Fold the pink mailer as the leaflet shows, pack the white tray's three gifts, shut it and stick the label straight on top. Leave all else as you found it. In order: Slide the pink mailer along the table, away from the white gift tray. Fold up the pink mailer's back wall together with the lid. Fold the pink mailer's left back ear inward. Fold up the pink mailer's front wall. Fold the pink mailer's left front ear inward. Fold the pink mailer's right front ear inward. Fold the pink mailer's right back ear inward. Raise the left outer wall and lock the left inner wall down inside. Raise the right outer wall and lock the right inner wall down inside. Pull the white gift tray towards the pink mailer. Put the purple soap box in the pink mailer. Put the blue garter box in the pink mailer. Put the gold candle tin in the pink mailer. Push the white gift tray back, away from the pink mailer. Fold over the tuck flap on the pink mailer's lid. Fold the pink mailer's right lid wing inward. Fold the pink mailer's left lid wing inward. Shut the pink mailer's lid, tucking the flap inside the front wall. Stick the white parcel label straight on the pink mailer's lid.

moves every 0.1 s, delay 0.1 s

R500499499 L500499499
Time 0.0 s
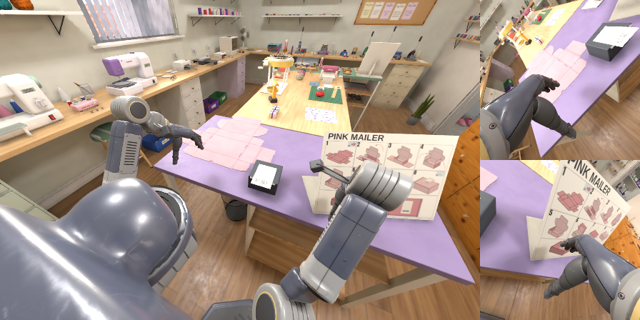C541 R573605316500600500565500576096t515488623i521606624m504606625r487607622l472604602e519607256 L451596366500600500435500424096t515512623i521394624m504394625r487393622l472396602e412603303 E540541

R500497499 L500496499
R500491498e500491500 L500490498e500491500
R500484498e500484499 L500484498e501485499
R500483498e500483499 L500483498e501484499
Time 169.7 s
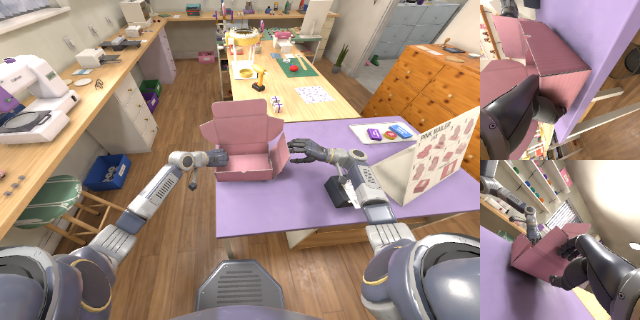C551 R552629357425561527440421510047t515516624i521577626m504578625r488578621l473581609e595613270 L476650368499573569400498501003t513466624i521447625m503448624r487449621l473449609e412620270 E498551

L498506499495499502500t500501500i500499500m500499500r500499500l500499500
Ri499503499 L498505499495499501500
L499504499494499501500t501501500i500499500m500499500r500498500l500497500
L499500499495499501500r500499500
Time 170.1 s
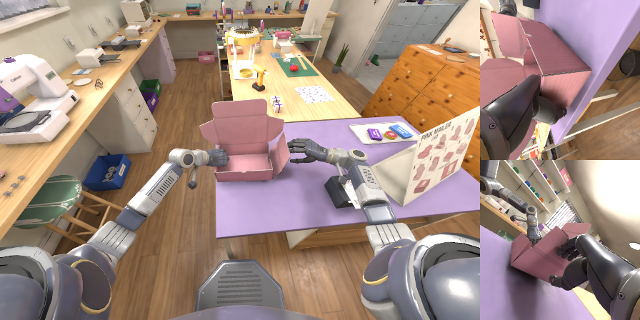C551 R552629356425561527440421510048t515516624i521578625m504578625r488578621l473581609e595613269 L476651367497577564400496500007t512467624i520445626m503446625r487447622l473448609e412618272 E498551

L499499498495499501500t501505500i500494500m500493500r500491500l500494500
Ri501501501 L500499498495499501500t501504500i500493499m500492500l500490500
L500499497495499501500t502512500i501483499m500485500r501489500l499484500
L500499497495499501500t502505500i501489500m501495501r500495500l500491500
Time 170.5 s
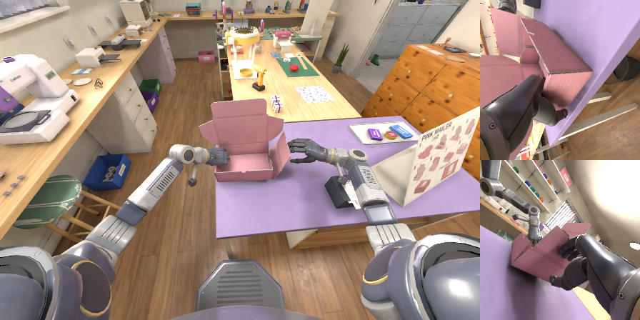C551 R552629356425561527440421510048t515516624i520579625m504578625r488578621l473581609e595613269 L476651367496582558400495500016t513471624i520441625m503440625r487440621l472442609e412616275 E498551

L500500498494499501500t502511499i501485499m501491500r500489500l500488500
L500501498494500501500t500503500m500496500r500493500l501494500
L500501497494500501500t500509500i500481499m500488500r500488500l500487500
L500501497494499502500t499502501i501486501m500494501r500494500l500494500
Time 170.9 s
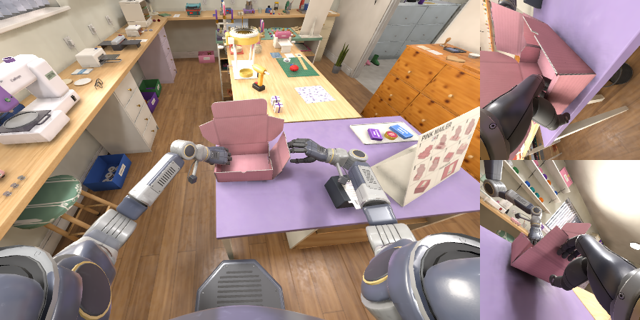C551 R552629356425561527440421510048t515516624i521578625m504578625r488578621l473581609e595613269 L475651366494586551400494499038t516481624i521428623m504429625r487429622l472427609e412614279 E498551

L501502497495499502500t500507500i501481500m500490500r500490500l501492500
L501504498496500501500t500502500i501487501m500496500r500495500l500496500
L501505498496500501500t500506500i501485500m500494500r500493500l500494500
L500507498496500501500t500504500l500496500
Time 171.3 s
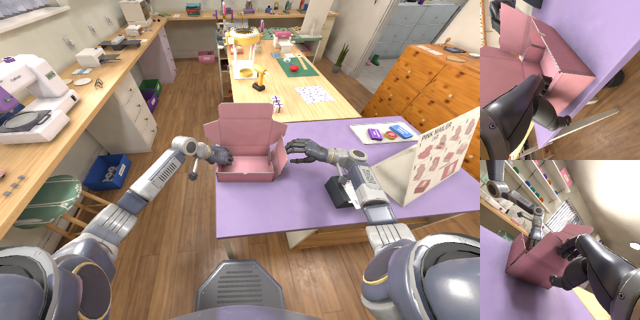C551 R552629356425561527440421510048t515516624i521578625m504578625r488578621l473581609e595613269 L475651365492589544400492499056t515487624i520414624m504419625r487419622l473417609e412612282 E498551

L500510499496500501500i502491500
L500512499497500501500i503492501
L500512499i503494501
Li503495501
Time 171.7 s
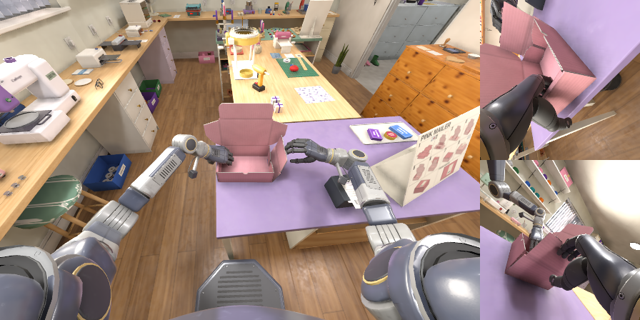C551 R552629356425561527439421510048t515516624i521578625m504578625r488578621l473581609e595613270 L476651366494591540400494499062t515491624i519412624m504416626r487415622l473413609e413611284 E498551

Li504495501
Li504496501
hold
Li505497501
R498500501501499500500i500501500
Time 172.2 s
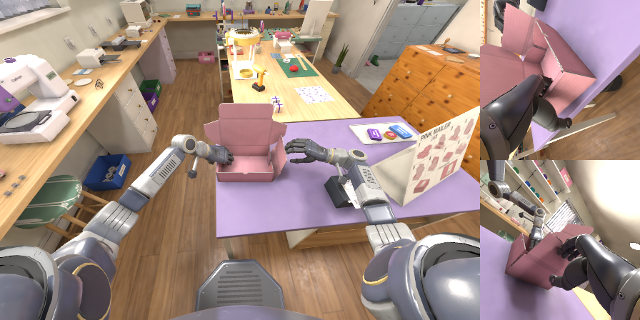C551 R552629357425561527440421510048t515516624i521579625m504578625r488578621l473581609e595613270 L476651366495591540400495499062t515491624i519413625m504416626r487415622l473413609e413611284 E498551

R490499505503496500500 Li505497501
R482498509504492499500 Li506498501
R477498511505490499500
R477500511505491499500 Li506498501
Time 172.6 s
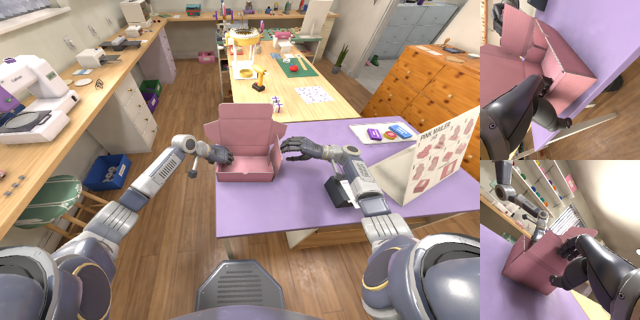C551 R547629359423560523439421501048t515516624i521578625m504578625r488578621l473581609e594611275 L476651366495591540400495499061t515491624i520414626m504416626r487415622l473413609e412611284 E498551

R480504509504492499500
R484507507503493498500 Li506499501
R485510506503494497500
R485512505502495496500
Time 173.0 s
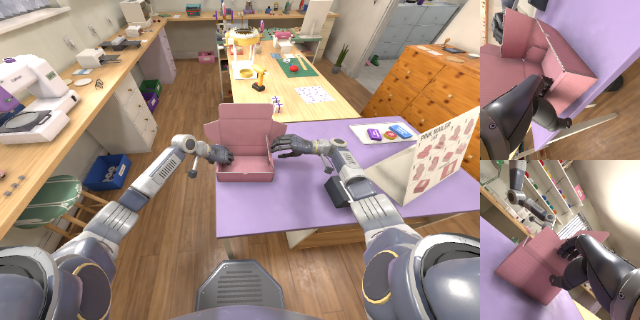C551 R539631362422560518438423488049t515516624i521579625m504579625r488578621l473581609e589606286 L476651366495591540400495499061t515491624i521414626m504416626r487415622l473413609e413611284 E498551

R484513504501497494500i499499500e496494509 Li505499500
R485513503500500490500i499497500e502498500 L498514498
R488510502500503487500e507501493 Li505500500
R491507501500504485500i500497500
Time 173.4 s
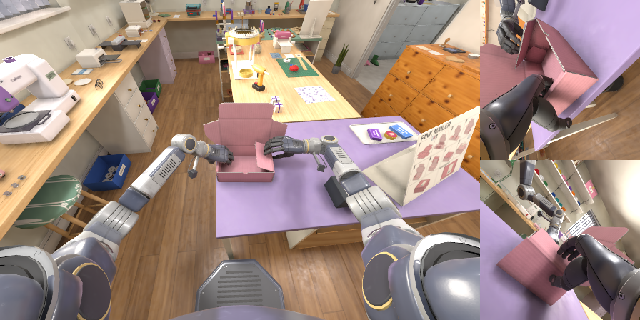C551 R533636364429568516430430485049t515516624i521580625m504579625r488578621l473581609e587604290 L476651366495591540400495499061t515491624i521414625m504416626r487415622l473413609e413611284 E498551

R493505500500504484500i500497500
R493505500500504484500
R494505501500503483500t501500500 Li505501501
R494505501500503483500
